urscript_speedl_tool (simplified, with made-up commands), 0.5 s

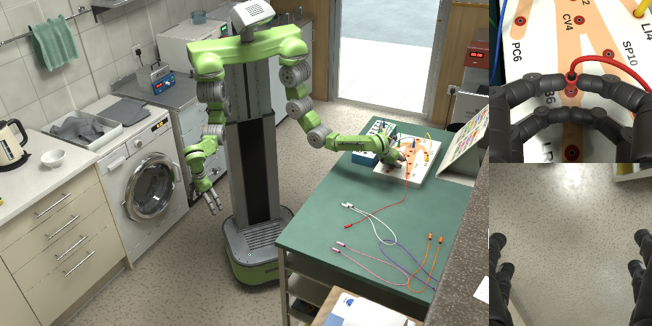R -277 1199 1432, 3 100 3, 71 0 -71, 126, tips 18 -74 147, 18 74 147, -18 74 147, -18 -74 147. L 600 1251 1696, 48 75 45, 69 -1 -72, 7, tips 19 12 131, 18 -11 131, -18 -6 131, -18 6 131. Base. Camera 2111, -5 57 82, 100 9 0

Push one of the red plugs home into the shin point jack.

right: speedl(in_tool([0.000, 0.000, 0.000, 0.00, 0.00, 0.00]), a=5)
right: rq_move(0)
right: set_thumb([0.000, 0.000, 0.000])
right: set_index([0.000, 0.000, 0.000])
right: set_middle([0.000, 0.000, 0.000])
right: set_ring([0.000, 0.000, 0.000])
left: speedl(in_tool([-0.009, 0.001, 0.005, 0.00, 0.00, 0.00]), a=5)
left: rq_move(255)
left: set_thumb([0.000, 0.000, 0.000])
left: set_index([0.000, 0.000, 0.000])
left: set_middle([0.000, 0.000, 0.000])
left: set_ring([0.000, 0.000, 0.000])
set_base([0.000, 0.000, 0.000])
